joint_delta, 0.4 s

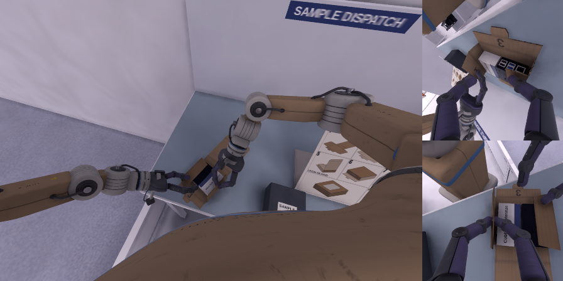R joints 55 31 -80 95 -70 2 116, 249 -107 62, -34 45 -82, 85 52 -7, 0, tips 0 -6 145, 0 6 145. L joints 59 28 -109 91 -13 13 -6, 287 -9 67, -11 -84 -53, 81 24 -54, 57, tips 0 36 146, 0 -37 147. Torso joints 637. Base. Head -18 57. Camera 81 -22 643, 52 -17 -84, -31 -95 0

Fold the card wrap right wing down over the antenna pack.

R543456458431491551511501t500499500i500501500 L495493498484498509502515t500514500i500500500 T501 B500500500 E501500
